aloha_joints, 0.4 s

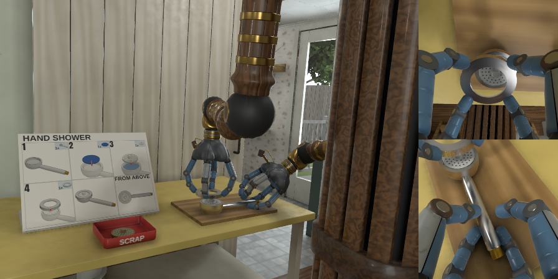R joints -24 3 21 70 52 -68 41, 574 3 44, 16 75 -64, 60 -59 -54, 40, tips 0 -29 179, 29 0 178, 1 30 179, -30 -1 179. L joints -7 1 -2 94 0 -95 160, 539 169 93, -1 1 -100, 87 -49 -1, 85, tips 0 52 178, 52 0 178, 0 -52 178, -53 0 178. Torso joints 654. Camera -520 546 416, 94 -32 -13, -32 -95 6
[-0.123, 0.015, -0.036, 1.637, -0.005, -1.657, 2.786, 0.43, 0.000, 0.052, 0.178, 0.052, 0.000, 0.178, 0.000, -0.052, 0.178, -0.053, 0.000, 0.178, -0.411, 0.056, 0.365, 1.224, 0.904, -1.184, 0.711, 0.20, 0.000, -0.029, 0.179, 0.029, 0.000, 0.178, 0.001, 0.030, 0.179, -0.030, -0.001, 0.179, 0.654]

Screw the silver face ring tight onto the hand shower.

[-0.135, 0.023, -0.047, 1.627, 0.001, -1.650, 2.807, 0.36, 0.000, 0.042, 0.175, 0.038, 0.000, 0.174, -0.001, -0.037, 0.174, -0.038, 0.000, 0.174, -0.411, 0.055, 0.365, 1.223, 0.905, -1.183, 0.710, 0.19, 0.000, -0.029, 0.179, 0.029, 0.000, 0.178, -0.003, 0.028, 0.178, -0.028, 0.002, 0.179, 0.654]
